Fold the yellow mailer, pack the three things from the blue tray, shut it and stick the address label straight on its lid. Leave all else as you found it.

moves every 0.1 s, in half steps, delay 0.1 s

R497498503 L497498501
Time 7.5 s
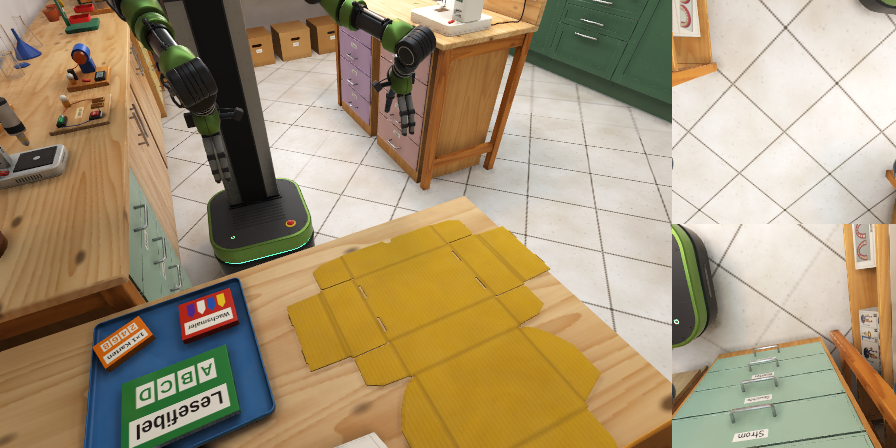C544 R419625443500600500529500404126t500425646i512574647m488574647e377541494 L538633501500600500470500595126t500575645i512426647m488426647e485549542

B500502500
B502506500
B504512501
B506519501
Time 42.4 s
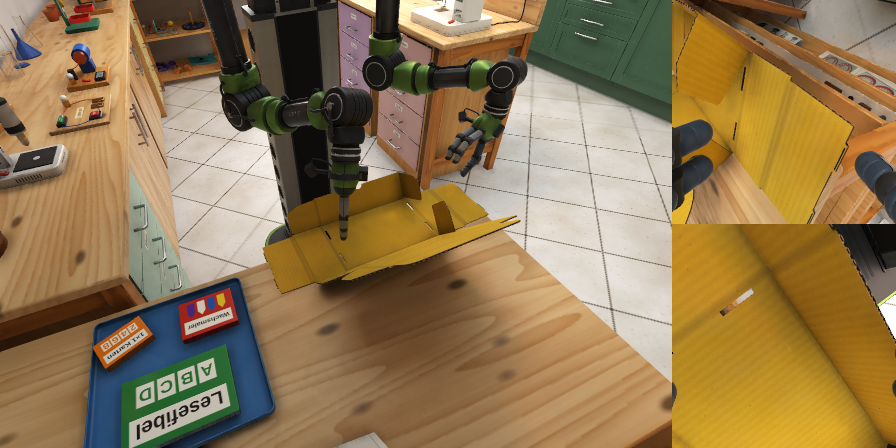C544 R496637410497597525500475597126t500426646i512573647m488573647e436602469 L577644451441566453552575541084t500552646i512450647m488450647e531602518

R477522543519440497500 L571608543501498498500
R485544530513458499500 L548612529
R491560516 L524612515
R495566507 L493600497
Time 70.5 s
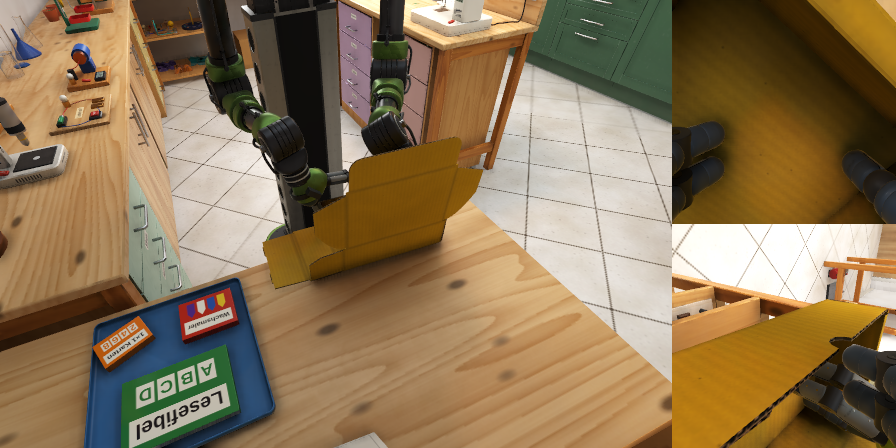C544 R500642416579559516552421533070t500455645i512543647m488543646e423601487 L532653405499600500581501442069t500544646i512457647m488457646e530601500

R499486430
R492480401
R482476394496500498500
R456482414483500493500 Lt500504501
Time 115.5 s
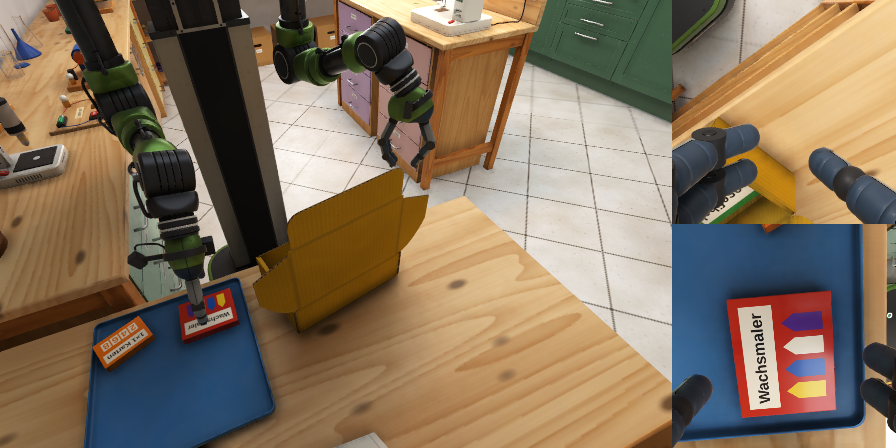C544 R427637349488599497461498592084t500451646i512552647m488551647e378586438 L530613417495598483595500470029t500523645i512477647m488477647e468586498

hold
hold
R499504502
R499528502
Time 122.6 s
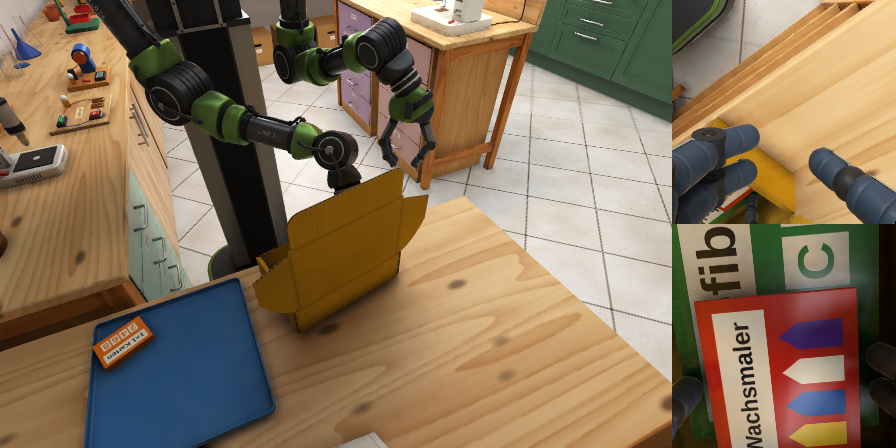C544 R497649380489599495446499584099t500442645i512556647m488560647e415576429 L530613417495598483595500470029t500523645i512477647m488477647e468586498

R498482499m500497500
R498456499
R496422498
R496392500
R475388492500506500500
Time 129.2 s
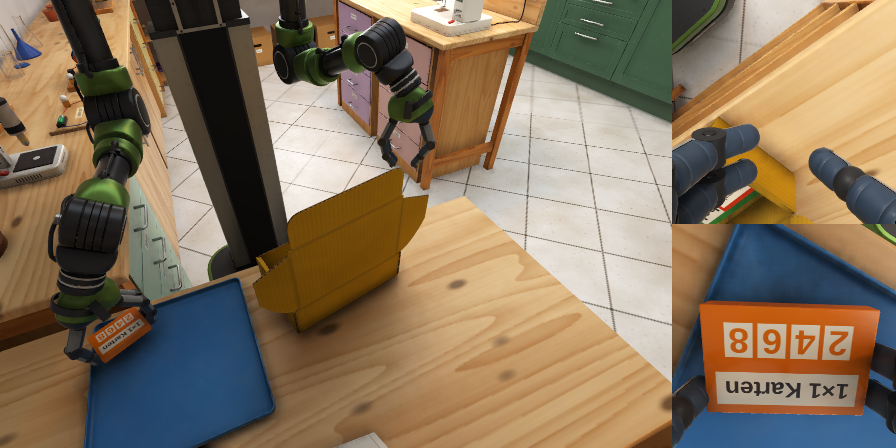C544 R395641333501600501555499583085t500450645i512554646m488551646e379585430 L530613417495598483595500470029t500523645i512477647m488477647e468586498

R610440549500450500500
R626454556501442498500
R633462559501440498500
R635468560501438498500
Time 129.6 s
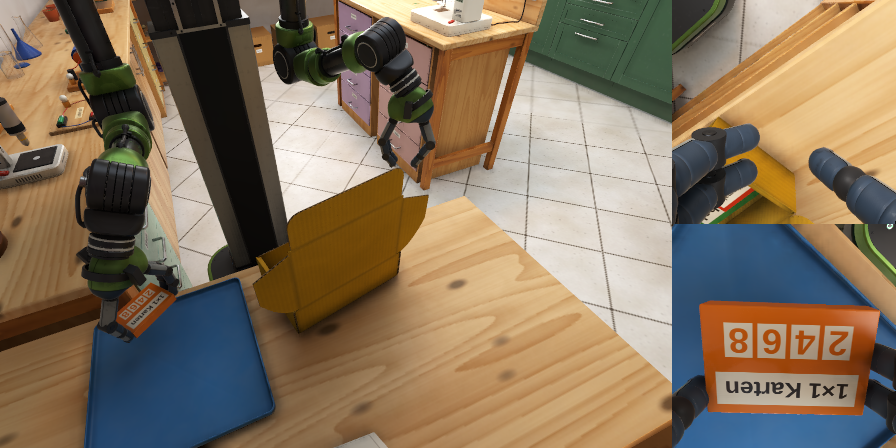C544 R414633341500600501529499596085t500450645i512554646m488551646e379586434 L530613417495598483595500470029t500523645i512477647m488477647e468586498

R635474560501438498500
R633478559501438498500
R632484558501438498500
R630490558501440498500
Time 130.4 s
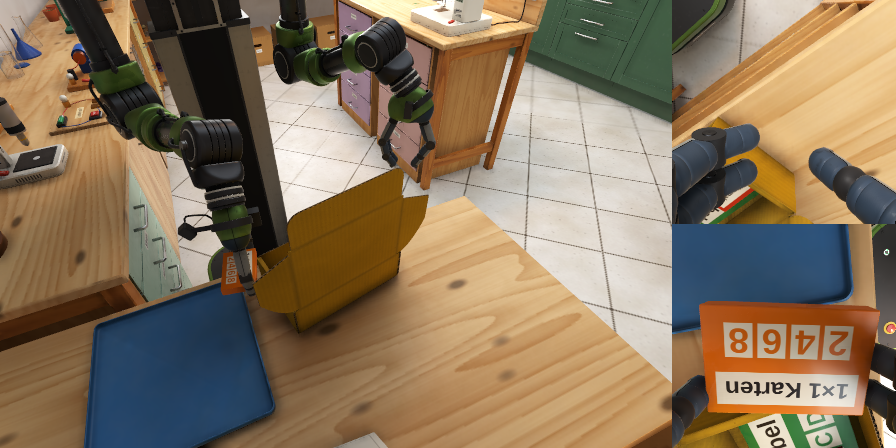C544 R456629359499600501463498593085t500450645i512554646m488551646e387585433 L530613417495598483595500470029t500523645i512477647m488477647e468586498

R624506555501442498500
R619506553501444498500
R586504539501460498500
R549500523
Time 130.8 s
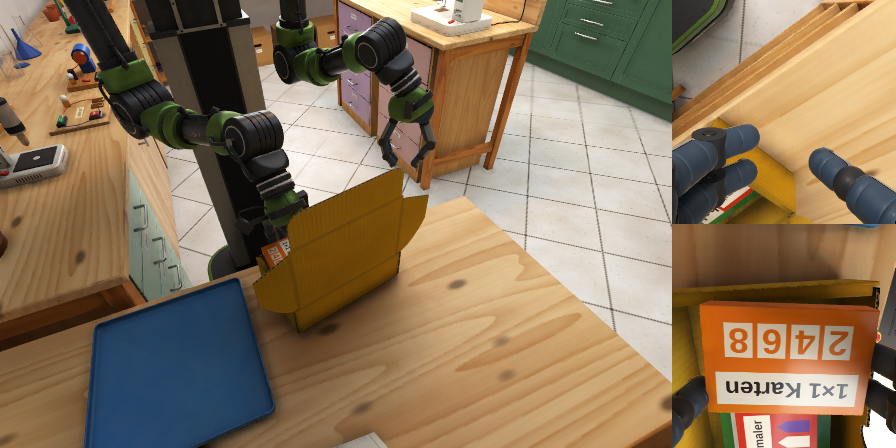C544 R474630367498600501437498578085t500450645i512554646m488551646e394583430 L530613417495598483595500470029t500523645i512477647m488477647e468586498

hold
hold
hold
hold
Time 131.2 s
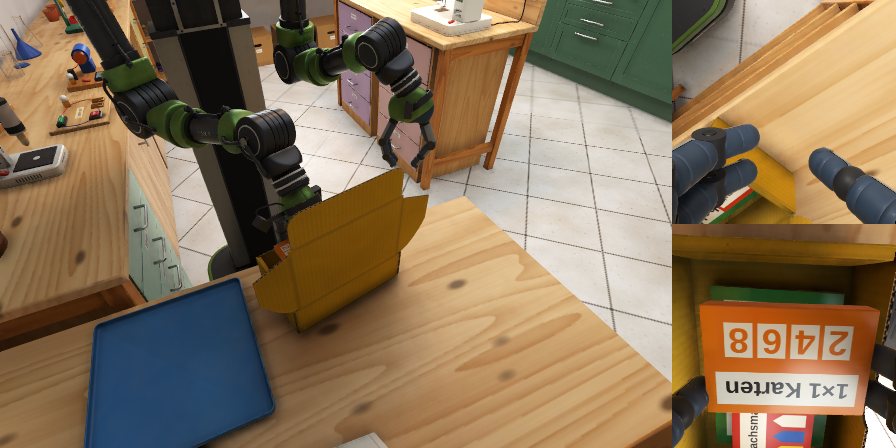C544 R477630368499600501435498576085t500450645i512554646m488551646e395583430 L530613417495598483595500470029t500523645i512477647m488477647e468586498

hold
hold
R498498499
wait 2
R500532496
R501564492
R502588490498500499500
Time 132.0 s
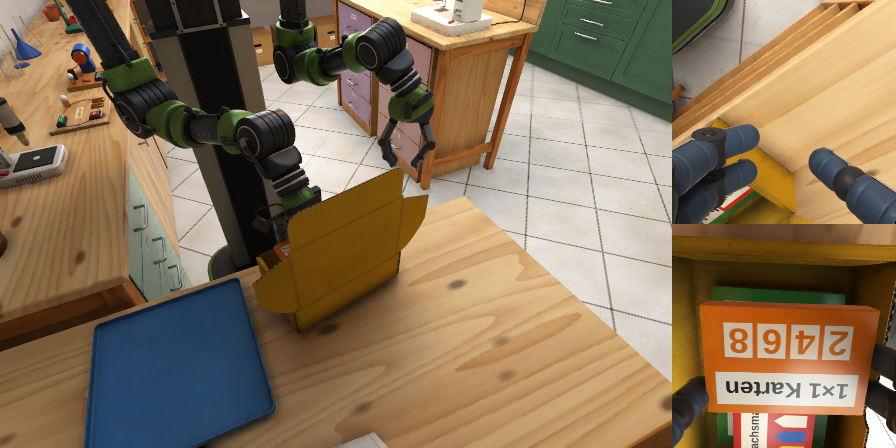C544 R477632368499600502435498576085t500450645i512554646m488551646e395583430 L530613417495598483595500470029t500523645i512477647m488477647e468586498

R502588490
R502576494
R501558498
R499536502
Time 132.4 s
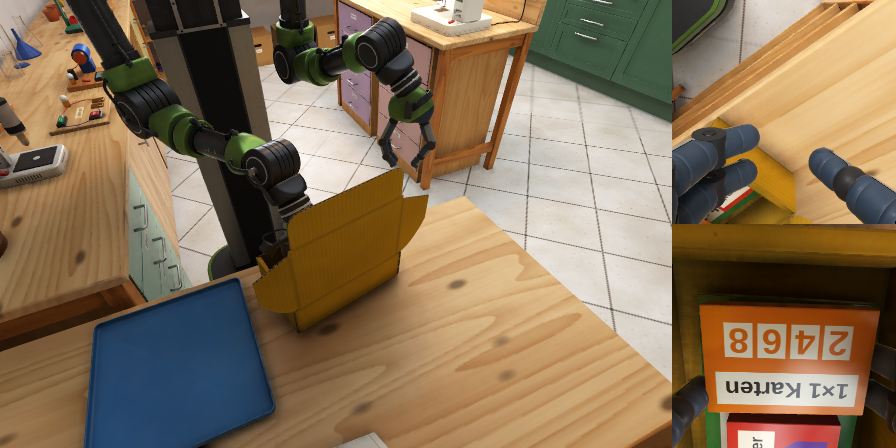C544 R478646366499600501435499576085t500450645i512554646m488551646e396582429 L530613417495598483595500470029t500523645i512477647m488477647e468586498

hold
hold
hold
hold
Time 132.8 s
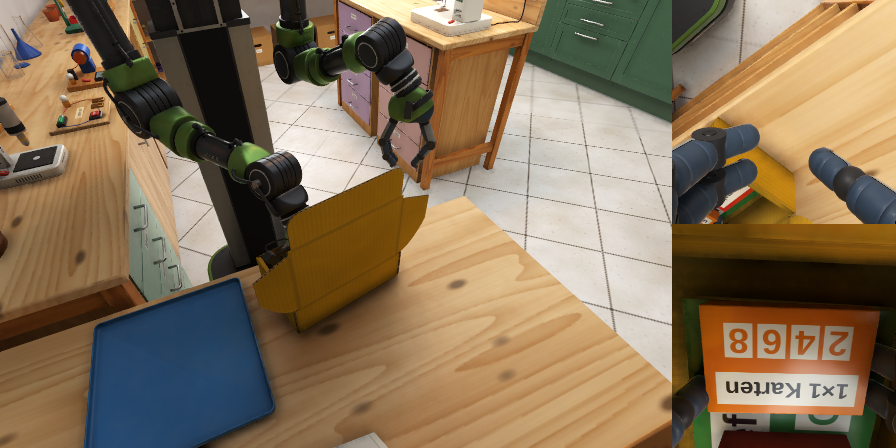C544 R478650366500600501435499576085t500450645i512554646m488551646e396582429 L530613417495598483595500470029t500523645i512477647m488477647e468586498

Rt500510500i500492500m500492500
Rt500501500i500500501m500500501
Rt500498500i500501500m500502500
Rt500497500i500502500m500502500
Rt500496500i500503500m500503500
Rt500491500i500507500m500507500
Rt500493500i500505500m500505500
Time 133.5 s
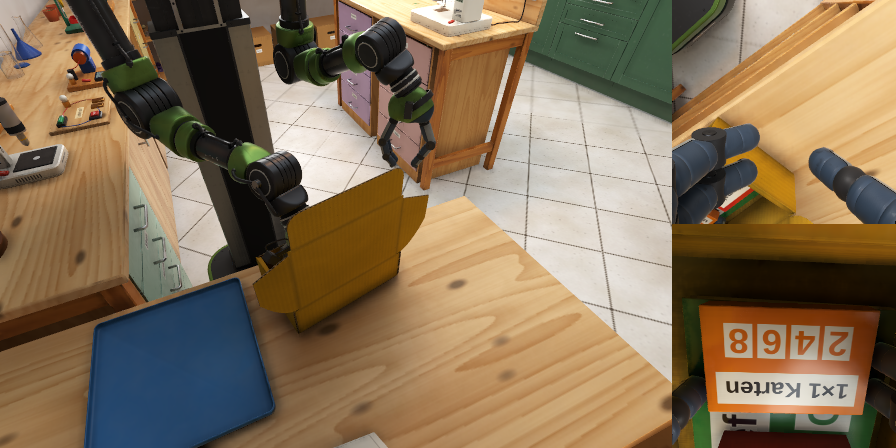C544 R478650366500600501435499576096t500444645i512559647m488556647e396582429 L530613417495598483595500470029t500523645i512477647m488477647e468586498

Ri500501500
Ri500498500
hold
R497486501
R497464501
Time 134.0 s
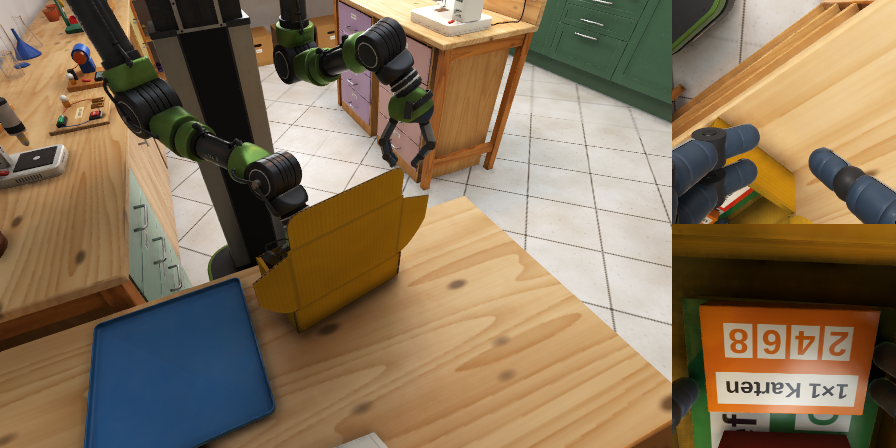C544 R478649366500600501435499576102t500440645i512560647m488559647e396582429 L530613417495598483595500470029t500523645i512477647m488477647e468586498

R497436501t500500501
R497414501
R499396502 L487506490500512500500
R500386504498502499500 L464520472503538499500
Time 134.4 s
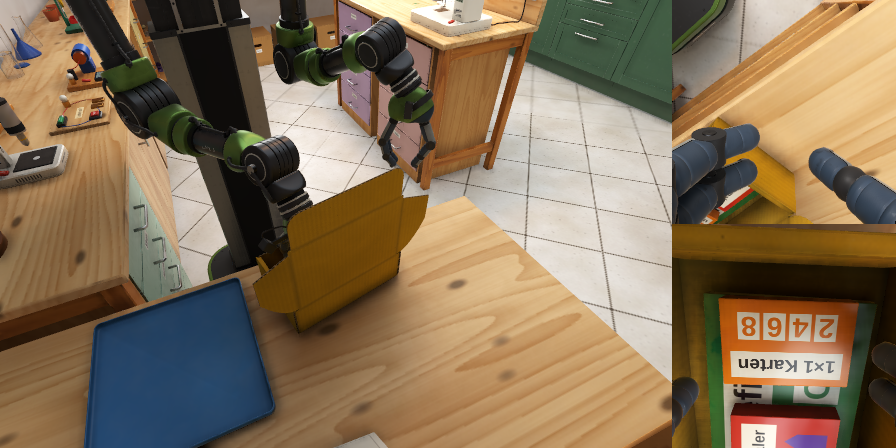C544 R478638366500600500435500576102t500440646i512559647m488559647e396583429 L530613417494598483595500469029t500523645i512477647m488477647e468586498

R501380507494506498500 L442534451503560497500
R503378512492512494500 L429542442503576497500
R506378518489516491500 L425544436502580496500
R507378520487520490500 L423544435501582498500
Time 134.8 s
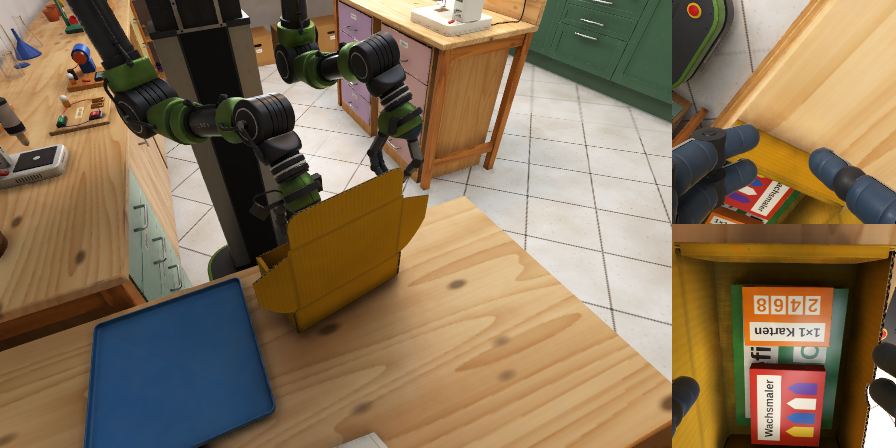C544 R478618367503600496439504579102t500440646i512559647m488559647e396583430 L521619408491599489578500437029t500523645i512477647m488477647e470586498

R506398518489516491500 L434536446501570498500
R503434512493512495500 L456522466500546500500
R499468506
hold
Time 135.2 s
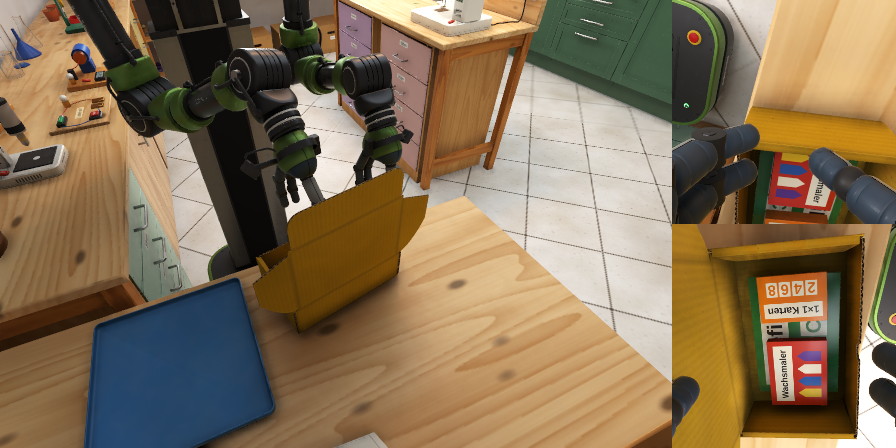C544 R479606369506599491445511583102t500440646i512559647m488559647e397583431 L512624401489599493555500417029t500523645i512477647m488477647e471586496

R497496501500500500500
R497498501
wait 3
L497498501
hold
hold
R503454497496500498500t500507500i500492500m500492500 L482512490
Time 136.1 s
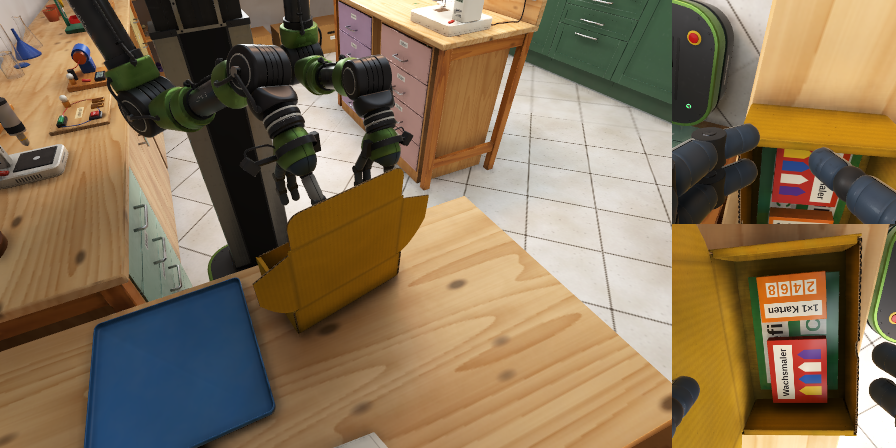C544 R479605369506599491445510583102t500440646i512559647m488559647e397583431 L512624401488599492555500416029t500523645i512477647m488477647e471586496

R508410492494500498500t500511500i500488500m500488500 L468526482
R513372486492500494500t500511500i500488500m500488500 L464536478
R514362482492500494500t500511500i500488500m500488500 L471538481
R524372465493502495500t500511500i500488500m500488500 L481536490
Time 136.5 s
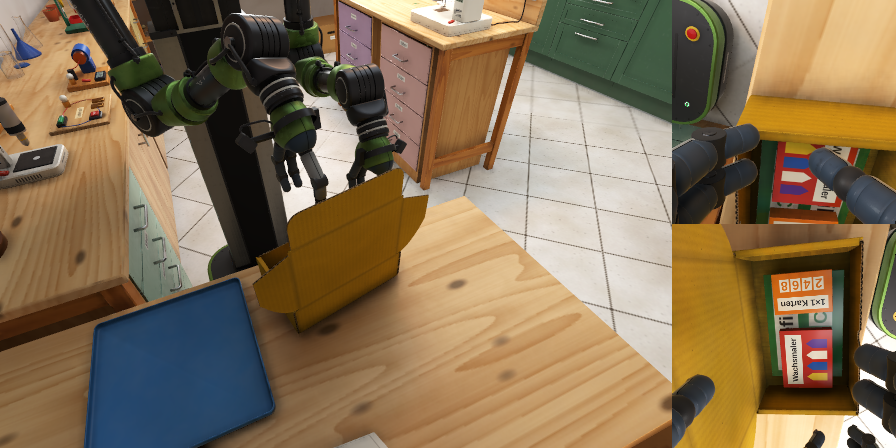C544 R481589367508599488445515582077t500452646i512546647m488545647e403580427 L508629398488599492555500416029t500523645i512477647m488477647e472586496

R536390446494502498500t500511500i500488500m500488500 L489532495
R549432425494502498500t500511500i500488500m500488500 L494530499
R553478416494500498500t500512500i500488500m500488500 L497526501
R539534434493500495500t500512500i500488500m500488500 L497518501
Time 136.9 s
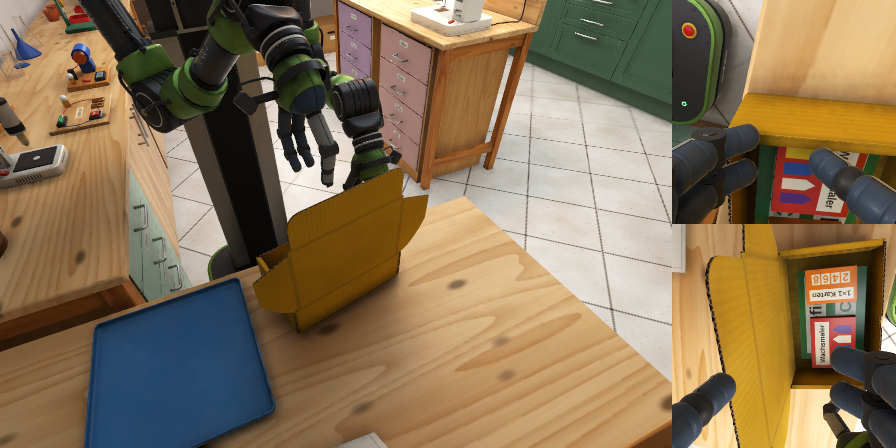C544 R488576357509598485446518582049t500466646i512532647m488531647e414574419 L507634397488599492555500416029t500523645i512477647m488477647e472586497

R520570463492500494500t500513500i500488500m500489500 L497510501
R505566487t500509498i500494499m500494499 L497506503t500502501
R499542497t500504500i500497500m500497500
R500516500497500497500t500507498i500495499m500494499
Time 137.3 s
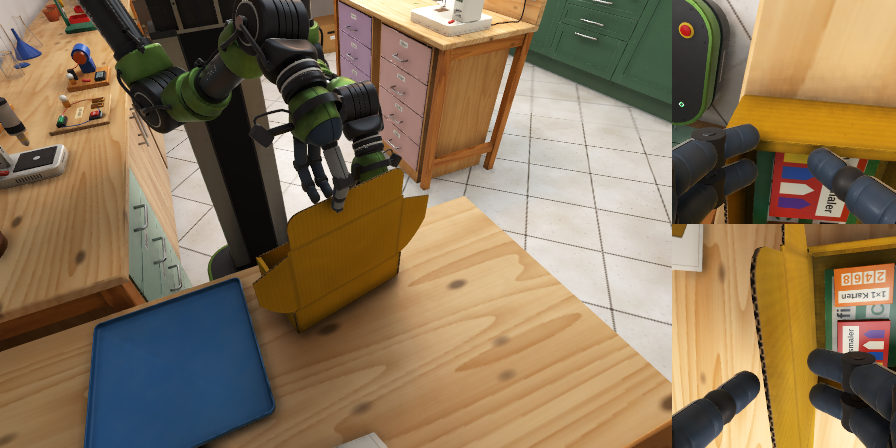C544 R491585352512598482447522582027t500478645i512522646m488522646e412575419 L507634397489599492555499416029t500523645i512477647m488477647e472586497

Rt500516494i500488496m500487496 Lt500502501
Rt500504499i500497499m500497499
Rt500495502i500503501m500504501 Lt500503501
hold
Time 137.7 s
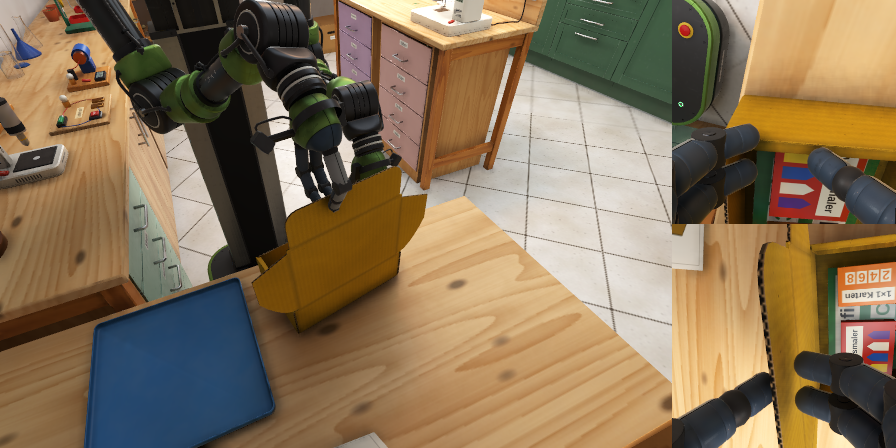C544 R491586352512597481447523582015t500484644i512517645m488516645e411575420 L507635397489599492555499416029t500523645i512477647m488477647e472586497

Rt500501502i500499502m500498502
Rt500504501i500497501m500497501
Rt500505500i500496500m500495500 Lt500504502
Rt500505500i500495500m500494500
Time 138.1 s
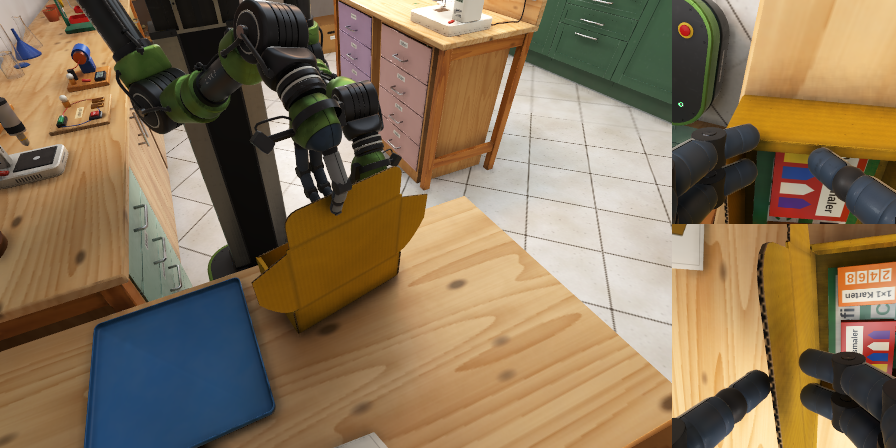C544 R491586352512597481447523582014t500485646i512516647m488516647e411575420 L507634397489599491555499416029t500523645i512477647m488477647e472586497

Rt500506500i500495500m500494500
Rt500505500i500495500m500495500
Rt500506500i500495500m500494500
Rt500505500i500495500m500494500 Lt500505501
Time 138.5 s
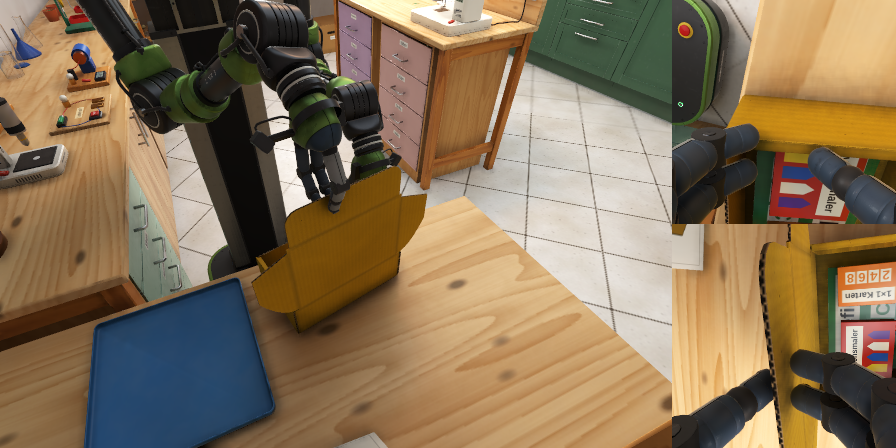C544 R491586352512597481447523582003t500491646i512511647m488510647e411575420 L507634397489599491555499416029t500523645i512477647m488477647e472586497

Rt500501500i500495500m500499500
R497500501t500500499i500497500
R495502507492500494500t500513493i500492496m500489495
R488502517478500486500t500525486i500484491m500480490
R479504528466500479500t500532480i500477487m500475486 Lt500505502
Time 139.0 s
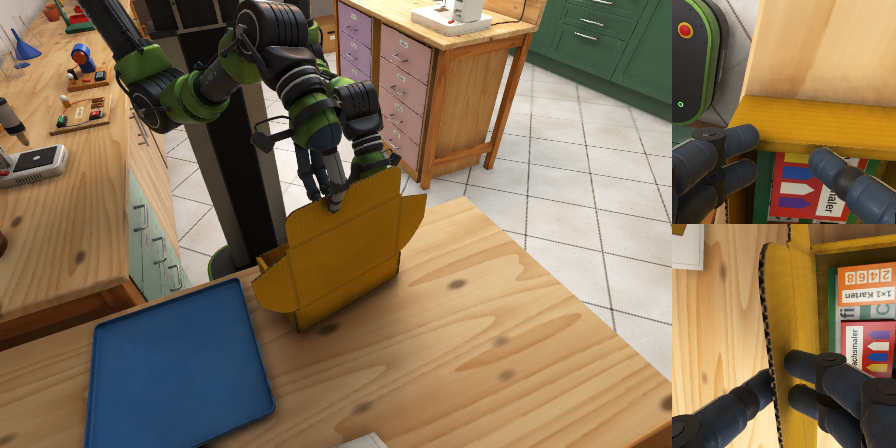C544 R491586352514597479447525581000t500492645i512508647m488508647e409577422 L507634397489599491555499416029t500523645i512477647m488477647e472586497

R473504538457500473500 Lt500506502
R471506542454500470500t500529481i500478488
R472508540452500469500
R474510537452500469500
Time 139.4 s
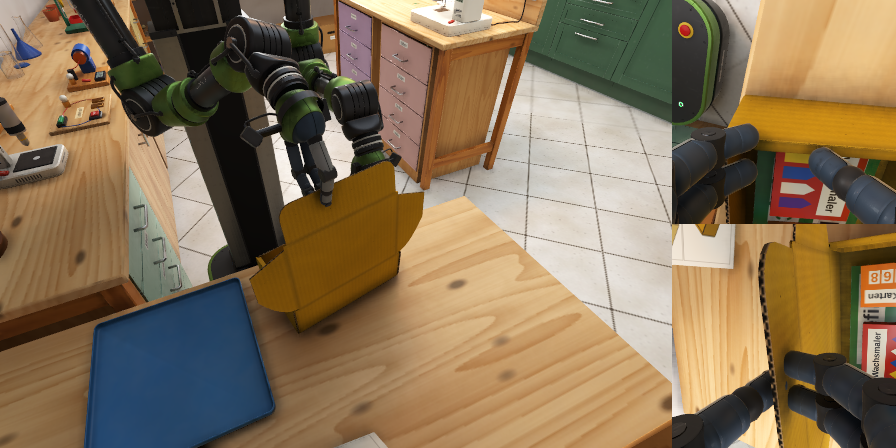C544 R488587357527587459453549573000t500493645i512507646m488507646e394584434 L507634397489599491555499416030t500524646i512477647m488477647e472586497

R477512534452500471500
R479516530452498471500
R479520530452498471500
R479524528452498469500
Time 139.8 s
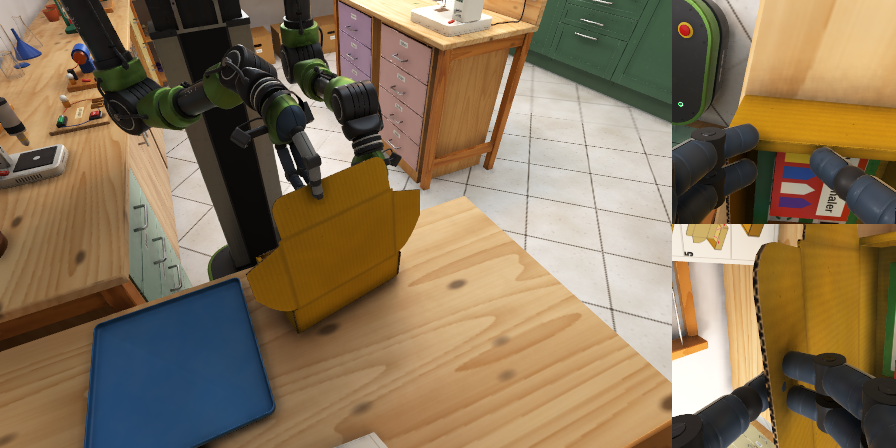C544 R485589362539568439463573558000t500492645i512507646m488507646e379586442 L507634397489599491555499416030t500524646i512477647m488477647e472586497

R483528525452498469500
R485532520452498469500
R488536517452498471500
R493544510455498472500 Lt500504501
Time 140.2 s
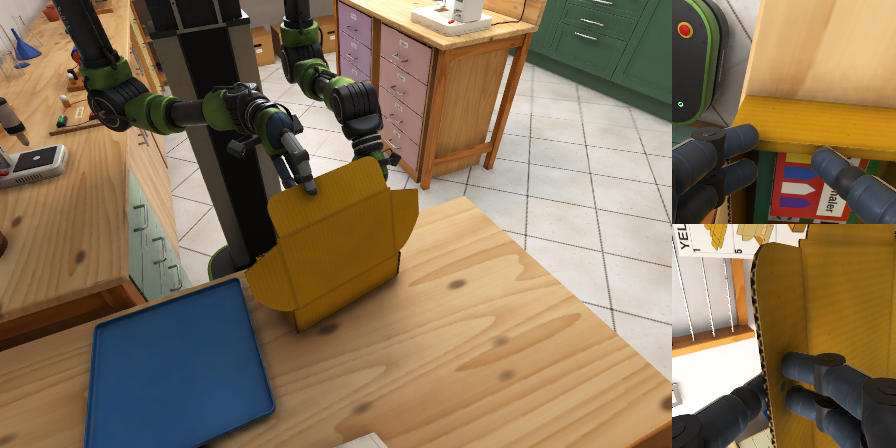C544 R482592366549544424477590537000t500492645i512506645m488507646e370587446 L507634398489599491555499416031t500525646i512477647m488477647e472586497

R500558500461498475500t500531480i500480489m500478488
R507568490466498479500 Lt500503501
R512574481471498481500
R517572475475500483500
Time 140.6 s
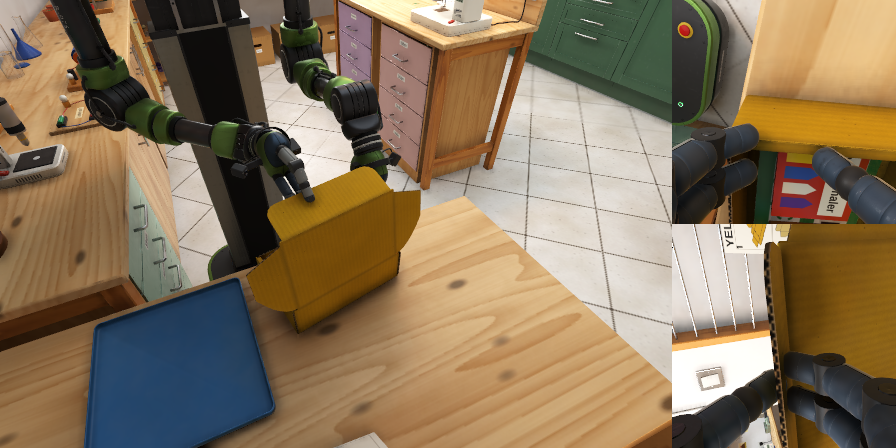C544 R482599366553520418489598516000t500494644i512507646m488507646e373587445 L506634398489599491555499416032t500526646i512477647m488477647e472586497

R522568468478500484500t500528482i500478488m500476487 Lt500502500
R521556470481500488500
R516538478t500526484i500475486m500474485
hold
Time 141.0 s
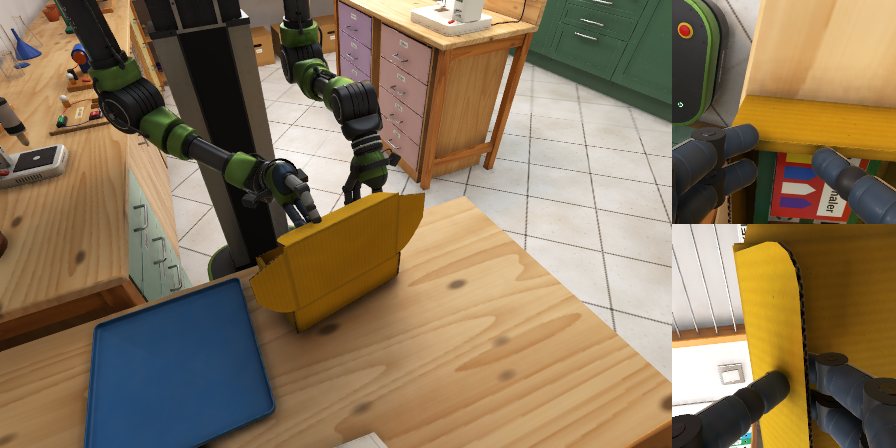C544 R485607362554503416499600503000t500494643i512509647m488509648e384586440 L506634397489599491555499416031t500525645i512477647m488477647e472586497

Rt500528483i500476486 L500506500502500501500t500501501
hold
hold
R490504513513502510500t500522488i500481490m500480489 Lt500504501i500497500m500497500
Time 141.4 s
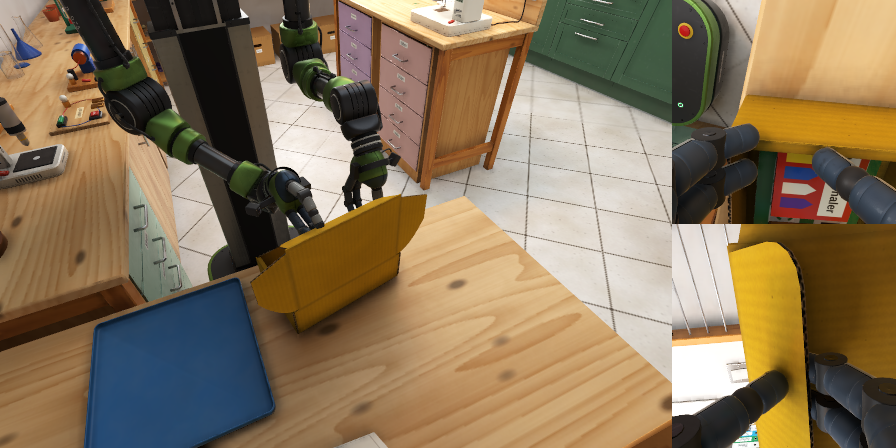C544 R485607361554500416500600500000t500494643i512509647m488508648e386586440 L506634397489599491555499416031t500525646i512477647m488477647e472586497

R478490532521502513500t500508497i500493497m500493497
R460484559527502518500t500499500i500501500m500501500
R445480572532500518500t500497500i500502500m500502500 Lt500505501
R430480551547498513500t500496500i500503499m500503499
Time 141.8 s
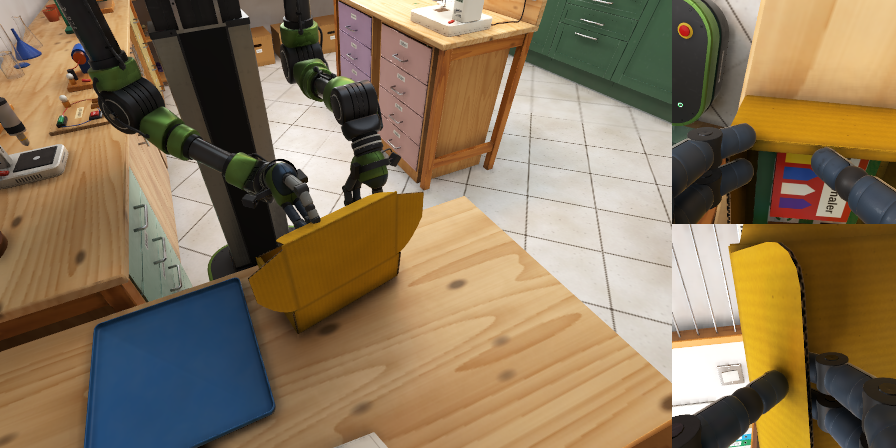C544 R482606366553511416494599509000t500493644i512510648m488510648e373587445 L507634397489599491555499416033t500525645i512475647m488474647e472586497

R421482516563494510500t500497500i500504500m500504500 Lt500506501
R426484486572492505500t500487500i500511499m500512499 Lt500506501
R434486472569490501500t500481501i500514499m500515499 Lt500506501
R444488468564490499500t500486501m500512499 L500504500t500506501
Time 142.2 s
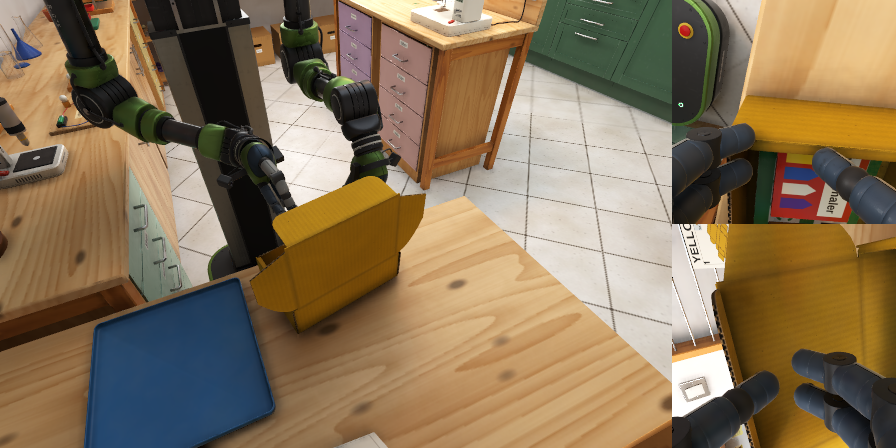C544 R470605369554541426488590541017t500483644i512517647m488517647e358585452 L506634398489599492555499416034t500526645i512475647m488474647e472586497

R454490470553490499500t500494501 L506492501t500507501
R462490473546492500500m500502500 L510478502501500503500i500499500
R465492474539494499500 L514464502
R466492477538496499500 L516456504499500502500t500497500
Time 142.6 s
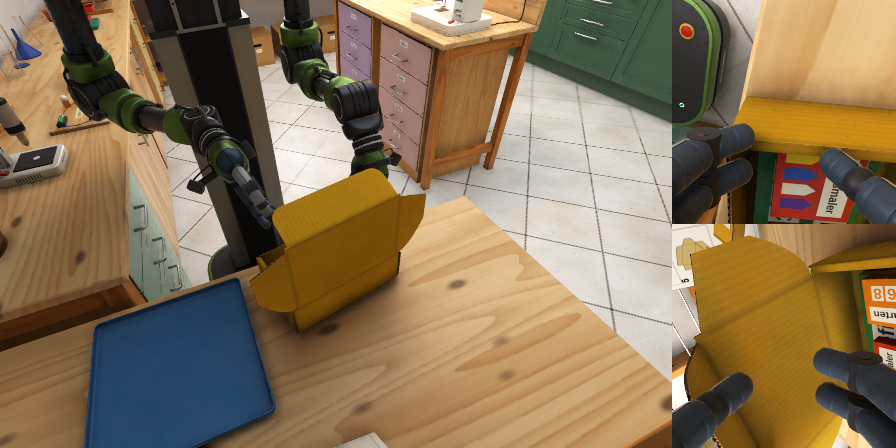C544 R462604364557560444485574565036t500473645i512526646m488526647e357585457 L507633397488599492555500416041t500532646i512474647m488474647e472586496

R466492477538496499500 L519452506497498503500
R465492476539494499500 L528454510492492509500t500496499
R463494474543494501500 L538454512487484516500
R463494474544492499500 L547454513483480519500
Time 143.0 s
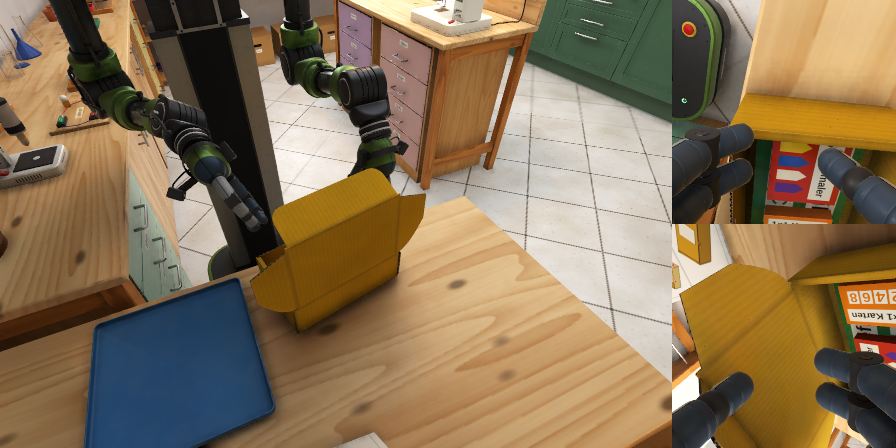C544 R456603360558570459484559579036t500473645i512526646m488526647e362585458 L511626398485598489557499418037t500528646i512474647m488474647e472586495

R460496467550492500500 L557450514479476524500t500499500
R451496457564490499500 L573440514474468530500
R447496440572488498500 L587430505468464534500
R458496415575488497500 L596430480465466535500
